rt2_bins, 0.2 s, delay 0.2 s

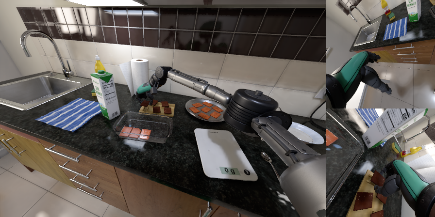R 712 -127 962, 23 -12 -97, 53 85 2, 23, tips 15 20 124, 15 74 125, 7 44 67, -10 41 59, -22 40 54. L 351 426 1137, 0 0 -100, -100 0 0, 96, tips 15 12 123, 21 -106 124, 4 -106 125, -13 -107 122, -28 -104 102. Base. Head -19 25. Camera 154 -29 1295, 78 -29 -55, -32 -95 5

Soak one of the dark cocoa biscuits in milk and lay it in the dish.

0 103 109 137 128 128 127 232 128 128 128 128 128 128 128 128 128 128 128 128 128 128 128 128 128 128 128 128 128 0 128 128 128 128 128 128 128 128 128 128 128 128 128 128 128 128 128 128 128 128
